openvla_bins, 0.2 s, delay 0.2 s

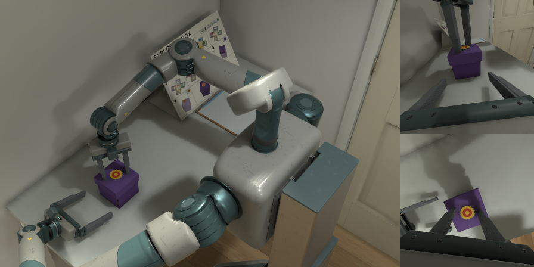R -293 138 1676, 0 69 73, 94 -26 24, 70. L -364 248 1674, 61 -29 74, 77 46 -44, 128. Base. Camera 1431, 0 -68 -73

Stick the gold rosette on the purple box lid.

154 112 118 128 128 128 140 128 128 128 128 128 128 255 128 128 128
